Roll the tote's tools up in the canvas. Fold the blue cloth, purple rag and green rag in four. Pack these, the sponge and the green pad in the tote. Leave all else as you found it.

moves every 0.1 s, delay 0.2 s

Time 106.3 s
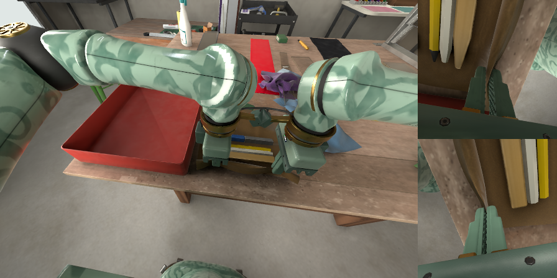C552 R548579289499600495514505599002e617531272 L510580294500600496486496401007e439524308 E508552

R501493508498500501500 L501493507498500500500
R501494508497500501500 L501493508498500500500
R501493508 L501493508498500500500
R501493508498500500500 L501493508498500501500
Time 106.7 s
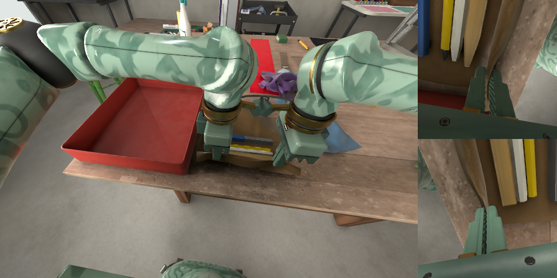C552 R548576292499600492514508599002e617530272 L511577297499600493486493401007e440523308 E508552

R501494508498500500500 L501493508498500501500
R502494508497500500500 L501494508498500500500
R502494508 L501494508498500500500
R501494508498500500500 L501494508498500500500
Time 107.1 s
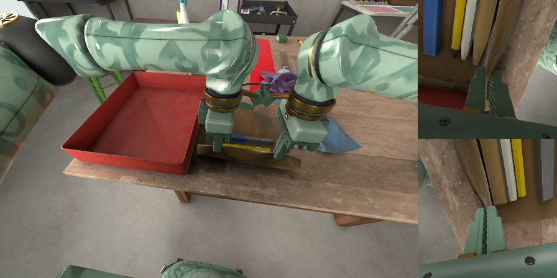C552 R549573296498599489514512598002e615528273 L511574301498599489486489402007e440521307 E508552

R501494508498500500500 L501493508498500500500
R501494509498500500500 L501494508498500500500
R501494509 L501494509498500501500
R501494509498500500500 L501494509
